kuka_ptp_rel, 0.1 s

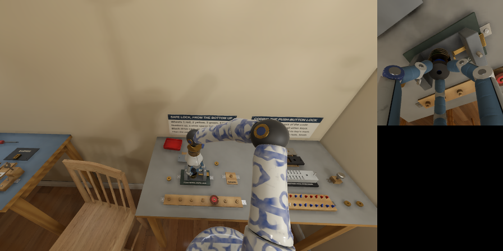R joints 18 54 50 100 -52 52 -155, 517 145 76, 0 0 -100, -86 -51 0, 27, tips 0 -22 146, 18 10 146, -19 10 146. Torso joints 570. Base. Camera 25 154 805, 77 3 -64, 4 -100 0

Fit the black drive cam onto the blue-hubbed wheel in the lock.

PTP_REL {A1 -0.12, A2 0.20, A3 -0.18, A4 -0.04, A5 -0.17, A6 -0.17, A7 0.09}
GRIP(12.2)
